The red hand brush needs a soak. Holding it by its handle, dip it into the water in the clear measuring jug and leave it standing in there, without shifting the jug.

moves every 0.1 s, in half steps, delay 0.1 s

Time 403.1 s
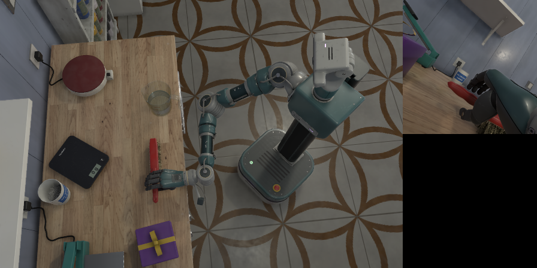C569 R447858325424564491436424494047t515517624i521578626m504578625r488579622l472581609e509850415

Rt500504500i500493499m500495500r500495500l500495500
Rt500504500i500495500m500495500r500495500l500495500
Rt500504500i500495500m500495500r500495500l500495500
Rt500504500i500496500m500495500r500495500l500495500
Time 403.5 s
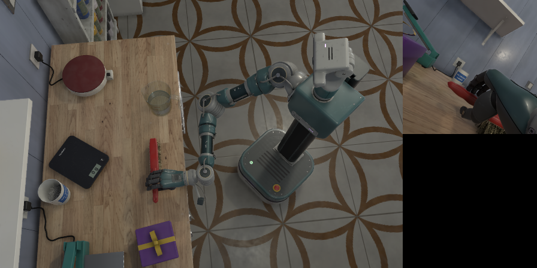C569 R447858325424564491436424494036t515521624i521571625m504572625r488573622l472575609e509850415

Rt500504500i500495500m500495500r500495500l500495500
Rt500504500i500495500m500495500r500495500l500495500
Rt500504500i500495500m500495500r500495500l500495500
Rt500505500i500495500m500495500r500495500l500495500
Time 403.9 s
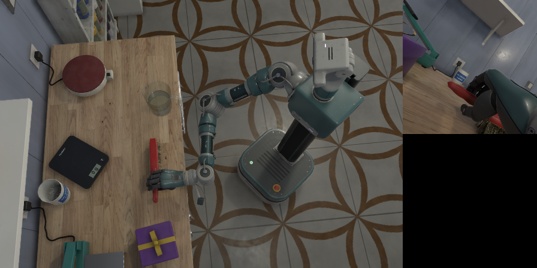C569 R447858325424564491436424494025t515526625i521565625m504566625r488567622l472568609e509850415

Rt500505500i500495500m500495500r500495500l500494500
Rt499500500i500495500m500495500r500495500l500494500
Ri500500499m500495500r500495500l501494500
Rm500495500r499500500l501500500
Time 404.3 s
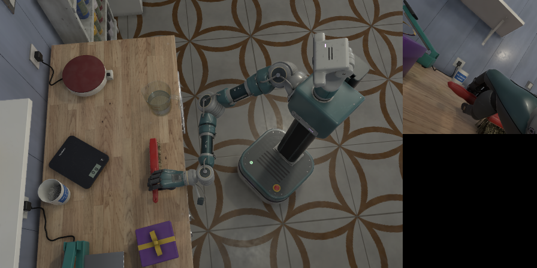C569 R447858325424564491436424494017t515528625i521561626m504560625r488561622l472562609e509850415

Ri500501500m500495500r500501500
Ri500501501m500495500
Rt501509498i500498500m500498499r500498499l500498500
Rt502520494i500492497m500497497r500497499l500498499
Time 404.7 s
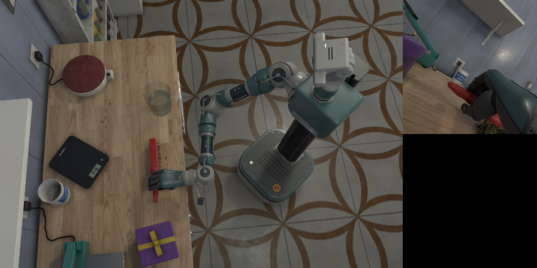C569 R447858325424564491436424494016t515527625i521562626m504555626r488561622l473562610e509850415

Rt503530489i500487495m500494496r500496499l500497499
Rt503529488i499487494m500492495r501495498l501496499
R504488498t502524490i499488495r501495498
R504472498
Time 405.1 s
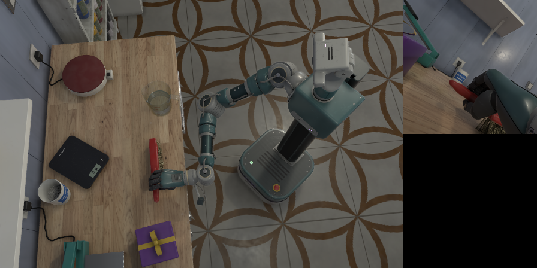C569 R447858325424564491436424494004t516536622i521558624m504553624r488559621l472562609e509850415

R503452501t502522491m501494497l501495499
R503432505
R504426509t500521492i500488496r500497499
R503428512e482472504
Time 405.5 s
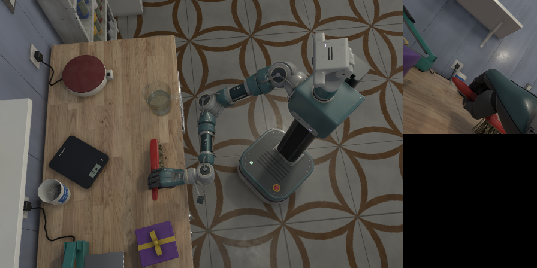C569 R447849325424565491436424494002t518538622i520559624m504552623r488557621l472558609e507848415

R502446510t497519492i500486495r500496499
R504472505503500501500
hold
Rr500495498l500501500
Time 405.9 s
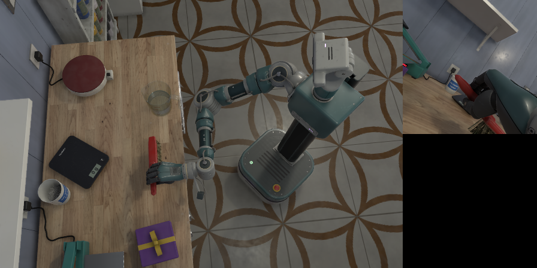C569 R447839327424565490436424495002t518539622i520559624m505552624r488557621l473557608e505844415

hold
Rt496518493r501494498
hold
R506496499
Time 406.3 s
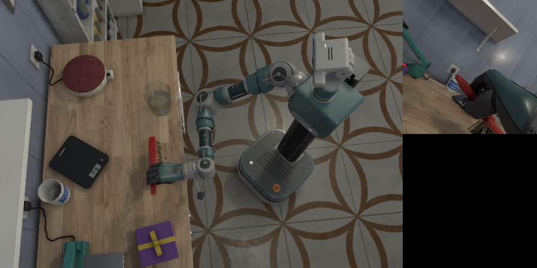C569 R447839327424564491436424495002t518539622i520559624m505552624r487557621l473558608e505844415

hold
hold
Rt495518493r500494497
hold
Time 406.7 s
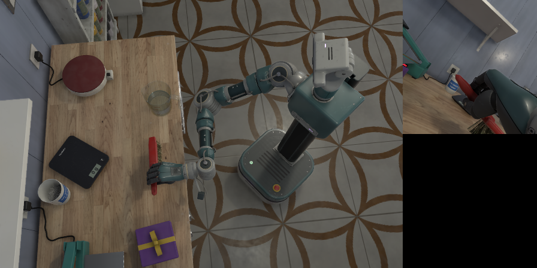C569 R447839327424564491436424495002t518538622i520559624m505552624r488556622l473558608e505844415

R504494505
R508476516492498502500
R511456532482498504500
R514434549471498505500t494518493r501493497
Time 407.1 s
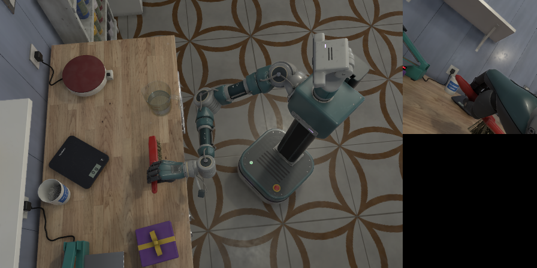C569 R448836329424564487436423498002t517538622i520559624m505552623r487556621l473558608e504844417

R513420556467498505500e493488556
R513412560463498506500e491484557
R510410564462498504500e494482554
R509410566463500502500e496484548
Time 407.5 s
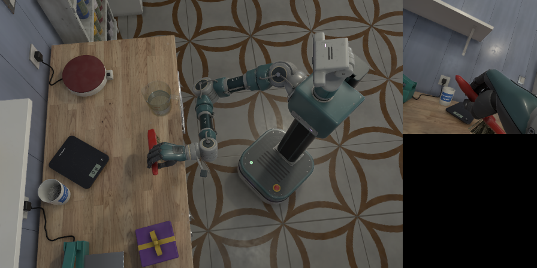C569 R450820340422555470439423517002t515538622i520558624m505552623r487556621l473558608e503842427

R506408570463502502500e496482548
R505412573463502502500e498480547
R504414575463502502500e501480548
R504418580462504500500t506519491i500494498m500495498r500501501e501480550
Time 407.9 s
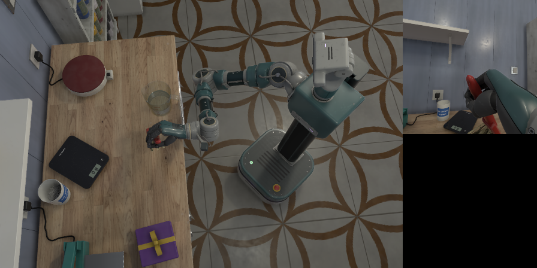C569 R450801355422545457439430538000t512543621i520551621m505551623r488550619l473558608e503839437

R502426583460504499500i500494498m500494498e504482551
R501430588460504499500m500493498e508482554
R502446570471504498500t502495504i500504503m500499502r500500502l500497501
R503474534i500503503
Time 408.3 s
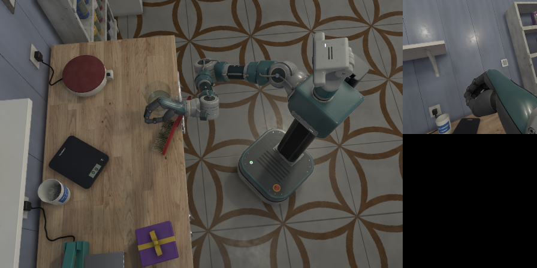C569 R450787370421533448440443555000t514546620i521552622m504551624r488552620l473558608e503835448

R503494505497500499500t501497504i500502502l500496500
R503500496500500500500t500501502i500497501l500497500
Ri500496500
Rt500504498i500498499m500499499
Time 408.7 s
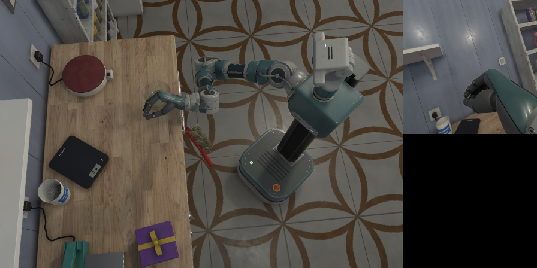C569 R450783374421531447439447559000t515541625i521554626m504551626r488551622l472554609e504834450

Rt502515494i499494497m500496498
Rt501511496i499496498m500497499
Rt500504499i500498500m500499500
hold
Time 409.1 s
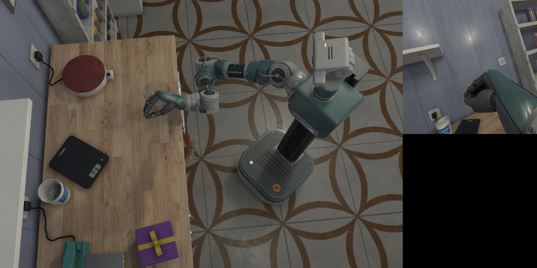C569 R450783374421531447440447559000t515544624i521554625m504550625r488551622l472553609e504834450

Ri500497499
Rt501504499
hold
hold
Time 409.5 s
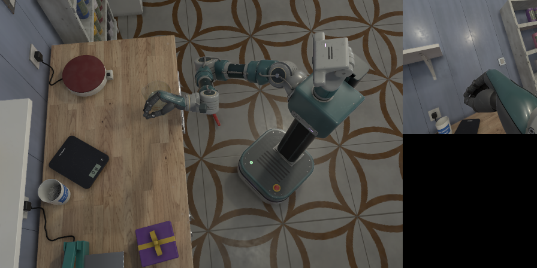C569 R450783374421531447440447559000t515543624i521553625m504551626r488551622l472553609e504834450

hold
hold
R515506513501496493500t500502499i500500499m500501499r499502500l500502500
R525514526504490485500t500490501i500510501m500507500r499512501l497512502
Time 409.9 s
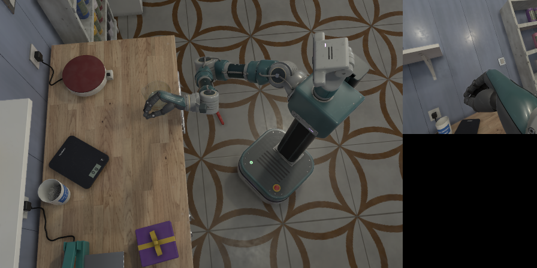C569 R450784374421531447439447559000t515543624i521554625m504551626r488551622l472553609e504834450

R536518538505486478500t500476501i501523502m500524501r499523501l498521502
R539520541507484472500t500471500i500524500m500528500r500525500l500526500e523472573
R538520538507482468500t500477499i500518499m500521499r501516499
R535518532506482466500m500511499r501510499l502511498
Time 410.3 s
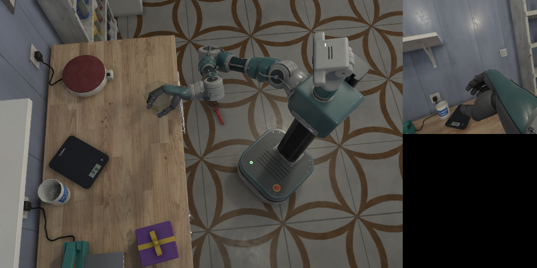C569 R457789382434546441425457550040t515520625i522576626m504575626r487575622l471577611e507830461

R530512526505482464500
R524508518505482464500
R517504512505484464500
R512500507505484464500
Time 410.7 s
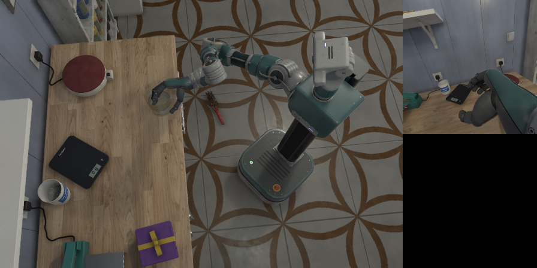C569 R463792387455562436411476539054t515512624i521581626m504581625r488581622l472584609e510826468

R509498505507484463500
R508500503508484465500e494458505
R508500503509486467500e499448516
R509500505508488470500e501450517
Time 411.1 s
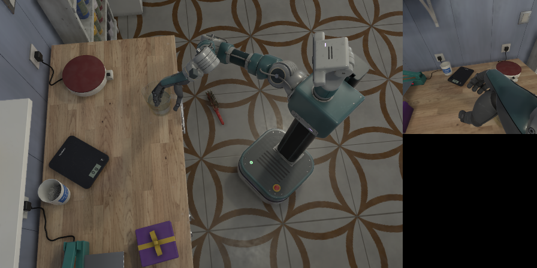C569 R465793388477573435404496529054t515512624i521581626m504581625r488581622l472584609e508820468

R511502506506490475500e502470514
R510504507505494482500e502484508
R508502503504496489500e503488505
R504498500
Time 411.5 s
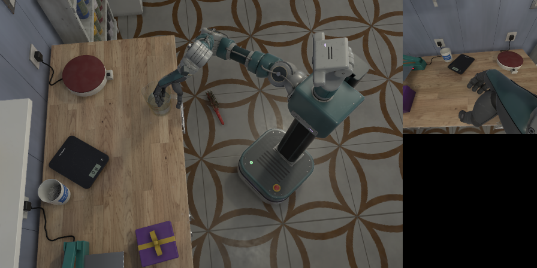C569 R467794390497579438404513523054t515512624i521581626m504581625r488581622l472584609e508813470

hold
hold
R510502513e522482534
R521504526503500501500e546458565
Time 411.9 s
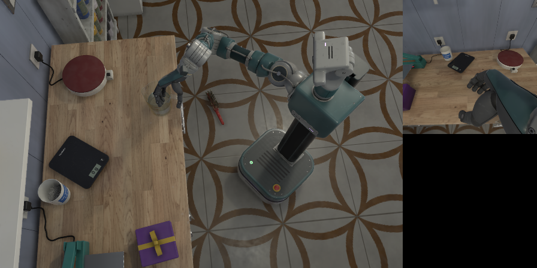C569 R467794390498579439403514522054t515512624i521581626m504581625r488581622l472584609e508812471

R529504533504500500500e534486544
R532508540506500499500e509542505
R532518545505500497500e500574487
R534520553505500497500e510572493
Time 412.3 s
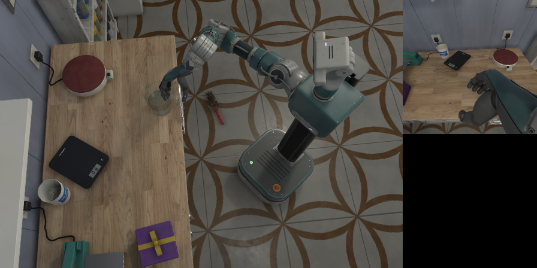C569 R472796397498580441403514522054t515512624i521581626m504581625r488581622l472584609e513810478

R543526568507498497500e518574496
R552534582510498498500e533578509
R553540584510498498500e549566525
R550540578510498498500e566548542
